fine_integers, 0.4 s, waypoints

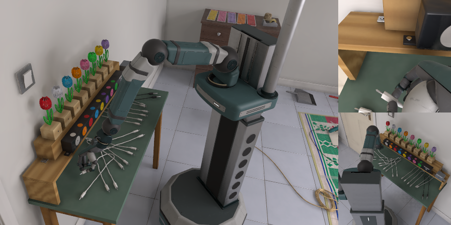R 703 -21 75, 30 53 -79, 51 -79 -34, 0, tips 18 34 106, 19 56 108, 6 44 66. Base. Camera 877 855 1040, -44 -68 -59, -86 50 7
70318,-2057,7540,-25215,-5987,-6027,20,1776,3435,10598,1865,5556,10762,638,4354,6593,0,0,0

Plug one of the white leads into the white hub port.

66971,-5662,12024,-24023,2483,-6540,0,1875,4144,10286,2066,4749,10353,640,4456,6300,-4,0,0
